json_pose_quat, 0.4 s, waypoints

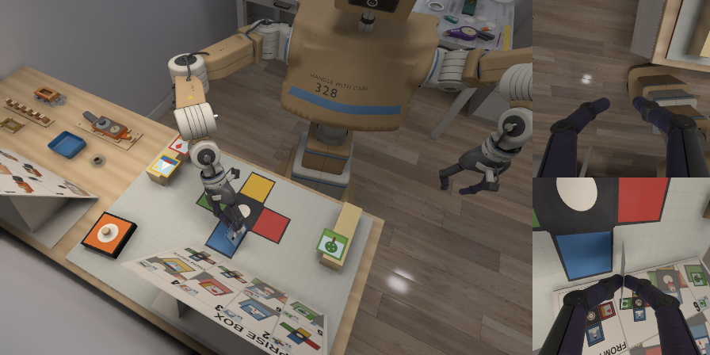R 565 -232 106, 33 33 -89, 20 90 40, 0, tips 0 -5 145, 0 8 146. L 365 304 217, 0 0 -100, -3 -100 0, 28, tips 0 22 146, 0 -22 147. Base. Camera 844 -81 831, -53 -12 -84, -25 97 2
{"right": {"position": [0.565, -0.232, 0.106], "rotation": [0.145, 0.130, 0.963, 0.189], "gripper": 0.000, "thumb": [0.000, -0.005, 0.145], "index": [0.000, 0.008, 0.146]}, "left": {"position": [0.365, 0.304, 0.217], "rotation": [0.000, 1.000, -0.014, 0.002], "gripper": 0.028, "thumb": [0.000, 0.022, 0.146], "index": [0.000, -0.022, 0.147]}, "base": [0.000, 0.000, 0.000]}

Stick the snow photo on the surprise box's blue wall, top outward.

{"right": {"position": [0.572, -0.241, 0.105], "rotation": [0.148, 0.129, 0.965, 0.176], "thumb": [0.000, 0.001, 0.143], "index": [0.000, 0.000, 0.142]}, "left": {"position": [0.364, 0.304, 0.217], "rotation": [0.001, 1.000, -0.014, 0.002]}}
